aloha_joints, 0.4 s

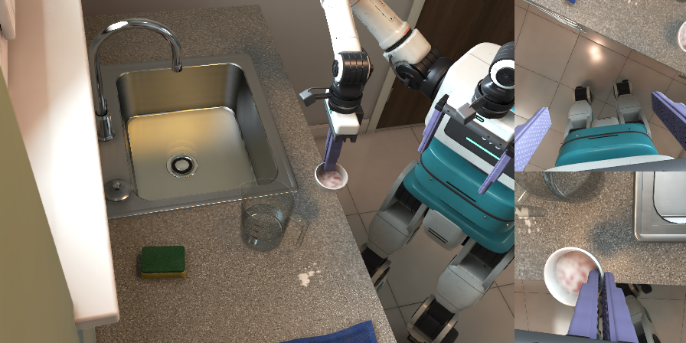R joints -17 122 35 128 -58 74 92, 348 -252 1073, 10 11 -99, -67 -73 -14, 6. L joints 144 9 -95 86 -37 98 -102, 305 -16 1247, 0 0 -100, 0 -100 0, 128. Torso joints 375. Camera 1164 131 2101, -51 -36 -78, -68 73 11
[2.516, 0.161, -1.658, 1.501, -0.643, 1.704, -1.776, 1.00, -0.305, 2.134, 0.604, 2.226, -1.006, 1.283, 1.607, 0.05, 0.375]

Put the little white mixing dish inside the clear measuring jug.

[2.517, 0.160, -1.657, 1.500, -0.642, 1.704, -1.776, 1.00, -0.442, 2.288, 0.669, 1.869, -0.915, 1.387, 1.393, 0.00, 0.375]
